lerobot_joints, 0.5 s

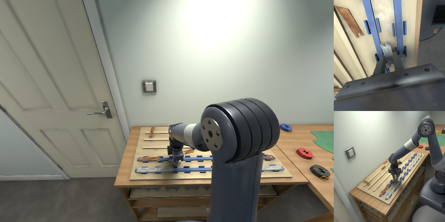R joints -24 29 102 0 49 99, 412 155 58, 0 0 -100, -97 -26 0, 23. Torso joints 483. Base. Camera 28 163 674, 80 8 -59, 10 -99 0
{"j1.pos": -23.6, "j2.pos": 28.6, "j3.pos": 101.9, "j4.pos": 0.3, "j5.pos": 49.5, "j6.pos": 98.6, "grip.pos": 21, "t1.pos": 483.1, "forward.pos": 0.0, "left.pos": 0.0, "turn_left.pos": 0.0}

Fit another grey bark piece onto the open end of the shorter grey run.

{"j1.pos": -20.7, "j2.pos": 24.7, "j3.pos": 110.0, "j4.pos": 0.0, "j5.pos": 45.2, "j6.pos": 104.4, "grip.pos": 15, "t1.pos": 483.1, "forward.pos": 0.0, "left.pos": 0.0, "turn_left.pos": 0.0}
